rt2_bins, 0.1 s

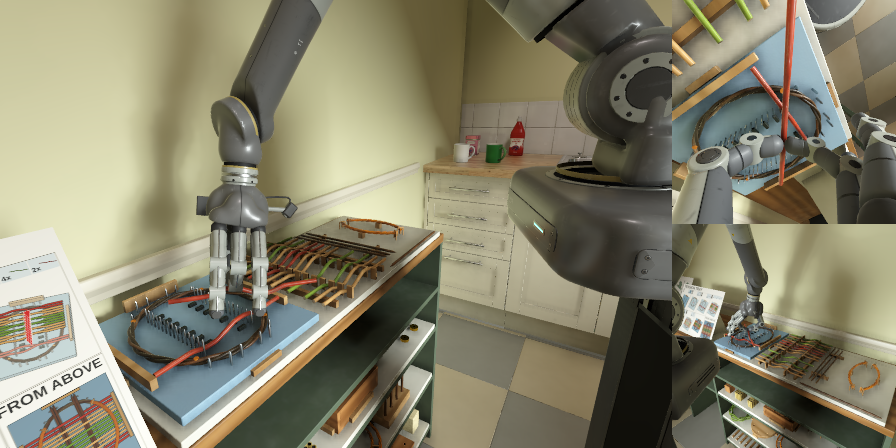R 603 14 104, 6 25 -97, -53 83 18, 1, tips 0 -13 158, 30 96 175, 0 11 160, -30 96 176. Base. Camera 309 518 390, 20 -93 -31, -98 -20 -4

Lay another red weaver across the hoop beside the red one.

0 132 141 127 130 129 162 255 128 128 128 128 128 128 128 128 128 128 128 128 128 128 128
